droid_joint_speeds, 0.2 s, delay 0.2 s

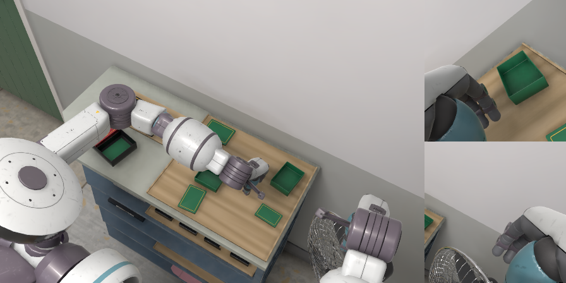R joints 46 95 18 103 94 -88 14, 565 -590 1317, 0 0 -100, 100 0 0, 76, tips 22 10 153, 30 107 155, 6 106 155. L joints 114 5 -94 92 48 -88 90, 722 -235 940, 1 4 -100, -100 -2 -1, 50, tips 21 -23 153, 30 -93 155, 6 -93 155. Torso joints 429. Base. Camera 6 -549 2267, 47 33 -81, 61 -79 3

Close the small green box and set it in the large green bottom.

[0.00, -0.01, 0.00, 0.01, -0.01, 0.00, 0.01, 0.36, 0.000, 0.000, 0.000, 0.000, 0.000, 0.000, 0.000, 0.000, 0.000, -0.03, -0.38, -0.01, -0.31, -0.01, -0.06, 0.08, 0.58, 0.000, 0.000, 0.000, 0.000, 0.000, 0.000, 0.000, 0.000, 0.000, 0.005, 0.000, 0.000, 0.00]
